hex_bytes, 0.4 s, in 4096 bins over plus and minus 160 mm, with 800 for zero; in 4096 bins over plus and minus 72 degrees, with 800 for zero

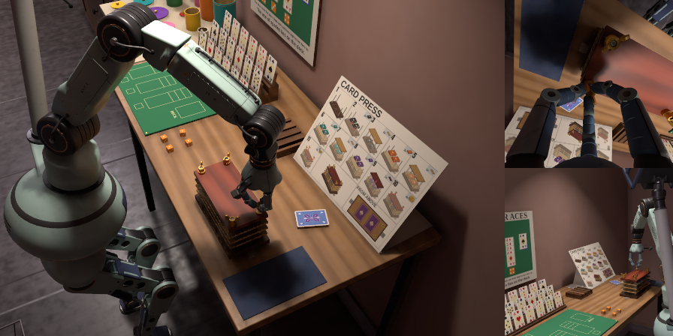R 19 924 799, -2 100 1, -35 -2 93, 10, tips 0 -11 146, 13 7 146, -12 7 146. Base. Camera 1079, 0 71 71, 100 0 0

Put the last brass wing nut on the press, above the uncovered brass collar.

7F07FA87A800800800FFE800800800800800800800800800800800800
